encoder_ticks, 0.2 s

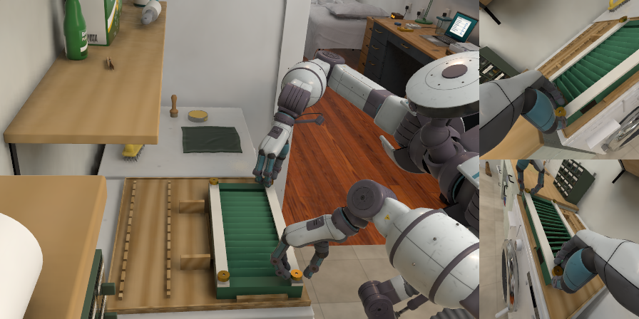R joints 145 71 -98 136 86 -56 23, 571 -168 82, 3 2 -100, 69 72 3, 30, tips 21 33 153, 33 83 155, 9 83 155. L joints 133 77 -84 141 68 -74 57, 581 247 83, 4 -1 -100, -98 18 -4, 29, tips 22 -33 153, 34 -82 155, 9 -83 155. Torso joints 267. Base. Camera 873 1059 825, -14 -87 -48, -99 12 7
3696,2860,933,3600,3026,1413,2306,30,21,33,153,33,83,155,9,83,155,3559,2925,1095,3650,2823,1210,2698,29,22,-33,153,34,-82,155,9,-83,155,267,0,0,2048

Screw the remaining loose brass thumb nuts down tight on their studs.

3666,2854,951,3539,3209,1435,1997,30,21,33,153,33,83,155,9,83,155,3580,2867,1074,3671,2760,1060,2927,29,22,-33,153,34,-83,155,9,-83,154,267,0,0,2048
